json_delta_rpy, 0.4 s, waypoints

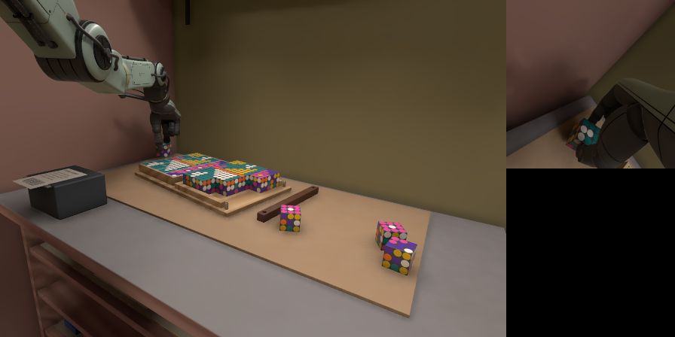R 846 173 68, 0 0 -100, 99 15 0, 20, tips 19 29 148, 21 83 150, 8 53 79, -13 49 70. Base. Camera -70 -377 296, 93 23 -28, 25 -97 4

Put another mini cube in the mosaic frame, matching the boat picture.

{"arm": {"position": {"x": -7.8, "y": -9.4, "z": 42.7}, "rotation": {"roll": 0.0, "pitch": -0.1, "yaw": -5.4}, "grip": 0.05, "thumb": {"thumb_x": 1.2, "thumb_y": 11.0, "thumb_z": -1.9}, "index": {"index_x": 1.4, "index_y": -11.4, "index_z": -2.3}, "middle": {"middle_x": 0.0, "middle_y": 1.0, "middle_z": -3.0}, "ring": {"ring_x": 0.0, "ring_y": 2.5, "ring_z": -3.4}}}
